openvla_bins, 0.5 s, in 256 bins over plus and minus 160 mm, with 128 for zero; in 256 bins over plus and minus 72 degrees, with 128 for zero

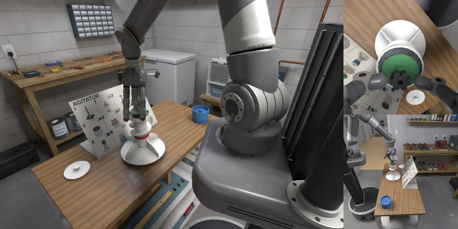R -146 -36 766, 1 87 49, 6 49 -87, 41, tips 0 -33 158, 30 125 157, 0 31 160, -30 125 157. Base. Camera 605, -1 -87 -49

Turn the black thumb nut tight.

128 128 128 127 83 103 42 128 133 128 128 128 128 128 120 128 128 128 128 128 128 128
